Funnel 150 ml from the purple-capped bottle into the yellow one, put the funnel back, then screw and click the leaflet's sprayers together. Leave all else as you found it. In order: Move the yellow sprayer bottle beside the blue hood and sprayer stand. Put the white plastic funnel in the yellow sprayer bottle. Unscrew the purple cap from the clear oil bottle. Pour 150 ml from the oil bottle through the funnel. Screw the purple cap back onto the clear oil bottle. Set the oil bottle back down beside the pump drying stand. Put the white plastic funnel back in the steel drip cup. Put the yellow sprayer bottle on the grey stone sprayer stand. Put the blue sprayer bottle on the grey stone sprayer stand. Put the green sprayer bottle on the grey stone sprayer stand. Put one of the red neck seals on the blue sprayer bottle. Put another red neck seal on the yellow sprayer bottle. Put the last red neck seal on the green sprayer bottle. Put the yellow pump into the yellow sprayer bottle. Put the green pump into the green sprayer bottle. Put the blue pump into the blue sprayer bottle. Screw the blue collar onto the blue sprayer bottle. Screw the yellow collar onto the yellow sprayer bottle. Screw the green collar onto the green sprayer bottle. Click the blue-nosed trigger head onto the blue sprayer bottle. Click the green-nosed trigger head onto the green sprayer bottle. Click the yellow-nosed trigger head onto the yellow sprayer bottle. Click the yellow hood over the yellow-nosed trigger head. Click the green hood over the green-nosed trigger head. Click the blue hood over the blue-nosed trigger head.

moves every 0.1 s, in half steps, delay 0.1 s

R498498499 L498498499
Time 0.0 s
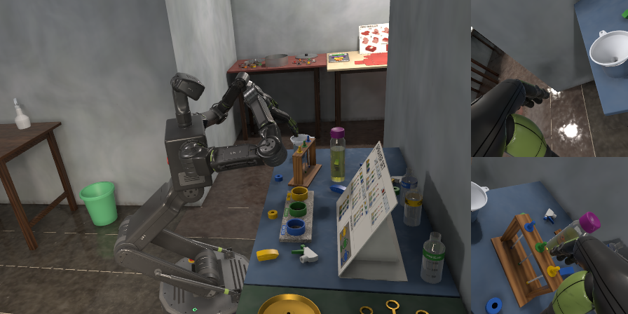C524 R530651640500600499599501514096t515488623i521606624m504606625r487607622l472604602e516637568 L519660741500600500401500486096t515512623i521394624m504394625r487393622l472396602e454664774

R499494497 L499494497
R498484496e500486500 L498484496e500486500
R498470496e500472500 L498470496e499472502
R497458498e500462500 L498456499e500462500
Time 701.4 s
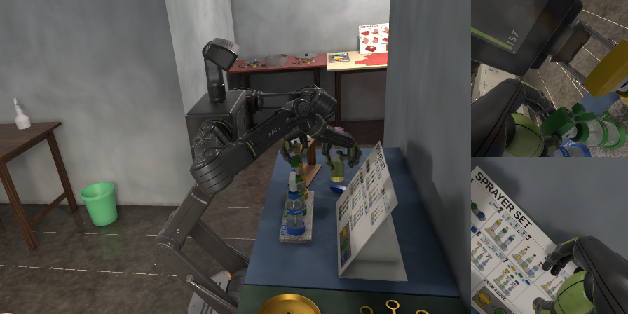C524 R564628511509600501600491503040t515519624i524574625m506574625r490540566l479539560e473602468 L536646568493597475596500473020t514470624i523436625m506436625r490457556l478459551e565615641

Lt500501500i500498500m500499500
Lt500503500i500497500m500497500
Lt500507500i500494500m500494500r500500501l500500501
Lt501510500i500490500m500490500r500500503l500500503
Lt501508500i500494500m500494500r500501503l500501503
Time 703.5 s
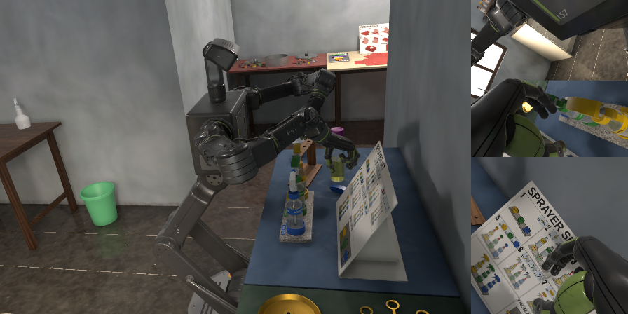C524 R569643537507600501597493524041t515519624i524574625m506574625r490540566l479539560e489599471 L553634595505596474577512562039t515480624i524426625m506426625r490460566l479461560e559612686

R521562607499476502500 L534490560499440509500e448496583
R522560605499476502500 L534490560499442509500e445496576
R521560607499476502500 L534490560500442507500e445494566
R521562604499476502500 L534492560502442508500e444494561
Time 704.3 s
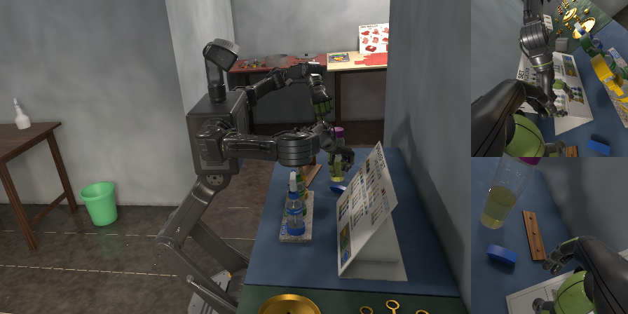C524 R578672584501600500581499558041t515519624i524574625m506575625r490540566l479539560e528605497 L570631621513598483497518598039t515480624i524426625m506426625r490460566l479461560e535609716

R520558594501478503500e551534581 L535490555500440507500
R516548579502482501500e540526576 L535490555500440507500
R513532555501486498500e524522553 L535490555500440507500
R508518530501492498500 L535490555502440508500
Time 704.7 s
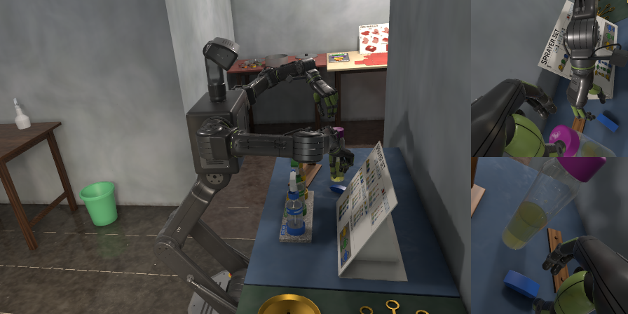C524 R582683604499600500571501571041t515519624i524574625m506575625r490540566l479539560e539612514 L578629634513598488453517586039t515480624i524426625m506426625r490460566l479461560e526608722

R503506509 L535490555502440508500
L534488553500442507500
R498498496500500500500 L534490550500444507500
L528490544501452506500
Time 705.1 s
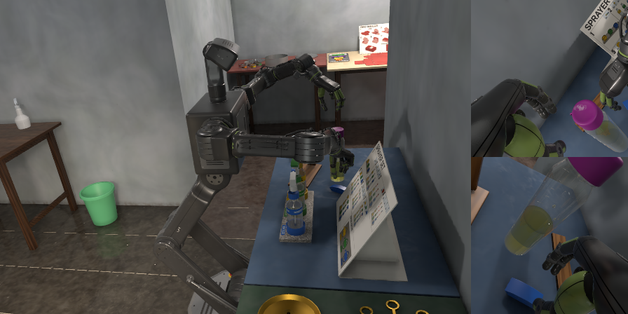C524 R582685606500600500569500572041t515519624i524574625m506575625r490540566l479539560e541615518 L586628646511599493419513558039t515480624i524426625m506426625r490460566l479461560e523608724

L518492530502466504500
R498496499 L510494517501480503500
hold
L497498501
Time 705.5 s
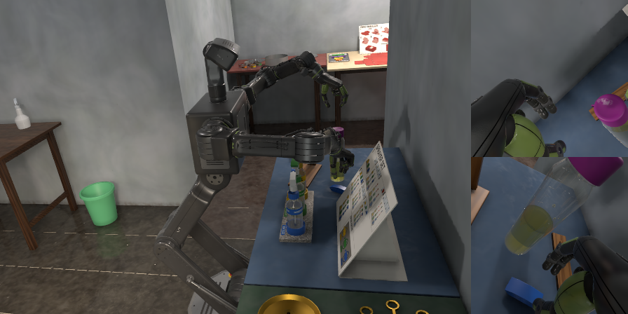C524 R582685606499600500569500572041t515519624i524574625m506575625r490540566l479539560e541615518 L590627653509599495408510538039t515480624i524426625m506426625r490460566l479461560e523607724

hold
hold
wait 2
R499498497 L496498495
R498498496
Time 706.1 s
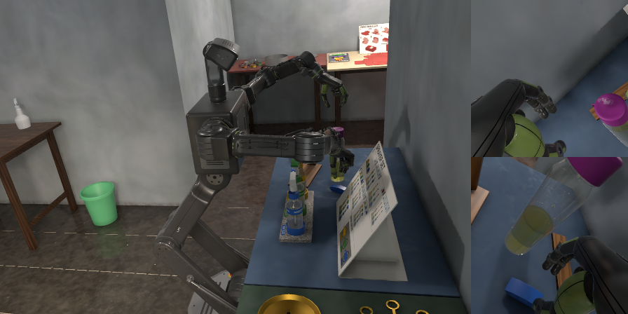C524 R582685606499600500569500572041t515519624i524574625m506575625r490540566l479539560e541614518 L590627653509599496408510538039t515480624i524426625m506426625r490460566l479461560e523607724

R498498496
L497496498
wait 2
R497506498
R497518498
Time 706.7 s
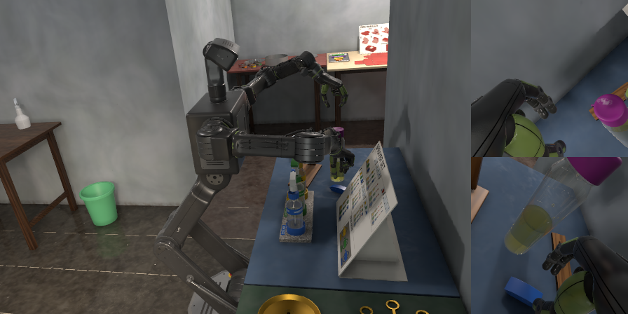C524 R583685606499600500569500572041t515519624i524574625m506575625r490540566l479539560e541614518 L590627652509599496408510539039t515480624i524426625m506426625r490460566l479461560e523607724

R497534498
R495548497
R495552497
R497548498
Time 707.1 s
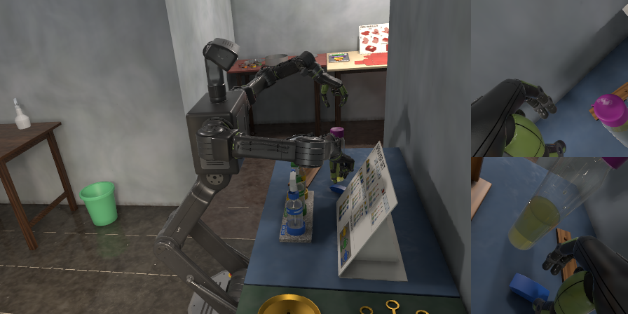C524 R582692605499600500569501572041t515519624i524574625m506575625r490540566l479539560e541619518 L590627652509599496408510539039t515480624i524426625m506426625r490460566l479461560e523607724

R498536499
R498524499e502512508
R497512501
hold
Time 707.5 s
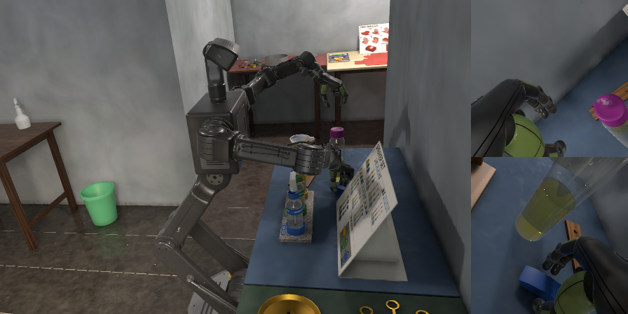C524 R582701605499600500569500572041t515519624i524574625m506575625r490540566l479539560e540625520 L590627652509599496408510539039t515480624i524426625m506426625r490460566l479461560e523607724

R497498498
hold
Rt500502500i500498500m500498500
Rt500512500i500489500m500489500
